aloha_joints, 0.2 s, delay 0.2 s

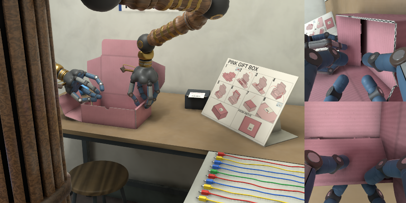R joints 36 84 -117 99 78 -59 112, 658 -119 85, 6 9 -99, 71 -70 -2, 40, tips 0 -27 179, 20 14 158, -3 32 180, -34 1 180. L joints 68 47 -100 91 114 -61 -40, 608 96 118, 0 -92 -39, -69 29 -66, 40, tips 0 29 178, 30 0 179, 0 -30 179, -31 -1 179. Torso joints 431. Base. Camera -823 -728 626, 89 34 -32, 35 -94 -1
[1.189, 0.829, -1.737, 1.594, 1.984, -1.062, -0.697, 0.20, 0.000, 0.029, 0.178, 0.030, 0.000, 0.179, 0.000, -0.030, 0.179, -0.031, -0.001, 0.179, 0.629, 1.473, -2.036, 1.735, 1.364, -1.023, 1.956, 0.20, 0.000, -0.027, 0.179, 0.020, 0.014, 0.158, -0.003, 0.032, 0.180, -0.034, 0.001, 0.180, 0.431, 0.000, 0.000, 0.000]

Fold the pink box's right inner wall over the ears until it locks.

[1.185, 0.810, -1.729, 1.568, 2.000, -1.073, -0.726, 0.24, 0.000, 0.036, 0.180, 0.030, 0.000, 0.179, 0.000, -0.029, 0.179, -0.034, 0.005, 0.180, 0.552, 1.437, -2.085, 1.649, 1.372, -1.076, 1.958, 0.18, 0.000, -0.023, 0.179, 0.048, 0.000, 0.178, 0.000, 0.031, 0.179, -0.033, 0.000, 0.179, 0.428, 0.000, 0.000, 0.000]
